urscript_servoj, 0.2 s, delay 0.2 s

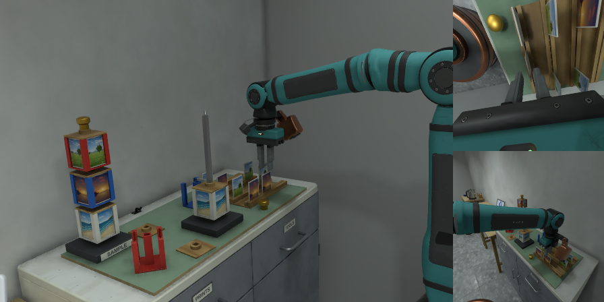R joints 32 -3 106 0 77 80, 535 -299 113, 1 0 -100, 92 -38 0, 20. Camera 312 1012 520, 25 -93 -26, -97 -24 -6
servoj([0.5642, -0.0556, 1.8427, 0.0054, 1.3481, 1.3968])
rq_move(208)

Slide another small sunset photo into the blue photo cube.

servoj([0.5648, -0.0521, 1.8660, 0.0037, 1.3224, 1.3967])
